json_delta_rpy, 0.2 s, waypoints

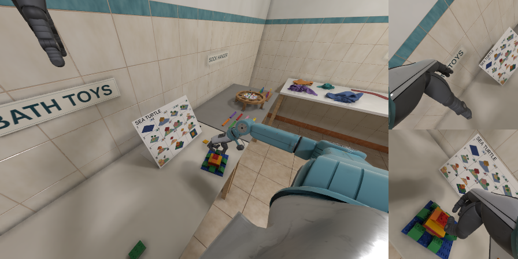R 405 -453 102, 0 0 -100, 89 45 0, 5, tips 18 32 107, 18 62 108, 6 43 75. L 472 -32 598, 0 0 -100, -100 0 0, 96, tips 15 12 123, 21 -106 124, 4 -106 125. Base. Camera 110 -55 634, 61 -50 -62, -63 -77 0

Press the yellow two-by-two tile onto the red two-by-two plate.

{"right": {"position": {"x": 0.0, "y": 0.0, "z": -0.1}, "thumb": {"thumb_x": 0.0, "thumb_y": -0.9, "thumb_z": 0.2}, "index": {"index_x": 0.0, "index_y": -0.2, "index_z": 0.0}, "middle": {"middle_x": 0.0, "middle_y": 0.0, "middle_z": -0.6}}, "left": {"position": {"x": 0.0, "y": 0.1, "z": -0.1}}, "base": {"forward": -0.5, "left": -1.4, "turn_left": 0.2}}
